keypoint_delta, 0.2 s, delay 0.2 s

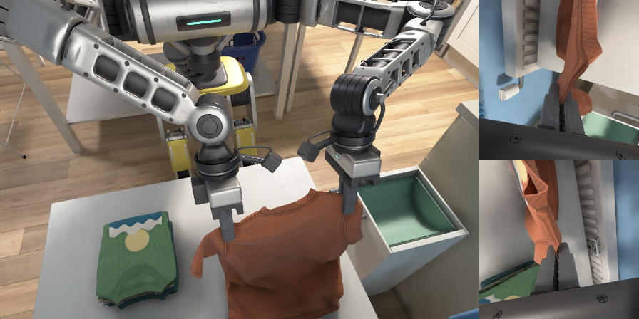R -17 488 224, 10 90 -42, 21 -43 -88, 2. L 203 489 278, 10 90 -42, -11 43 90, 3. Base. Camera 1439, 1 79 62, 100 -1 0

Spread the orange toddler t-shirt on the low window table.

R489543546504495488502497496 L490544546499498494500492487 B500500500
